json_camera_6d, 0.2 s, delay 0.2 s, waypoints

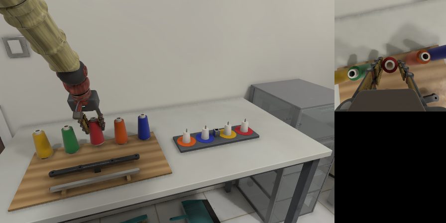R -294 61 824, -2 65 76, 99 -6 9, 47. Camera 506, -2 -90 -43
{"arm": {"position": [-0.294, 0.061, 0.824], "rotation": [-0.105, -0.754, 0.649, 0.994, -0.064, 0.087], "gripper": 0.047}}

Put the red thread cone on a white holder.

{"arm": {"position": [-0.290, 0.023, 0.806], "rotation": [-0.099, -0.751, 0.653, 0.995, -0.058, 0.083], "gripper": 0.039}}
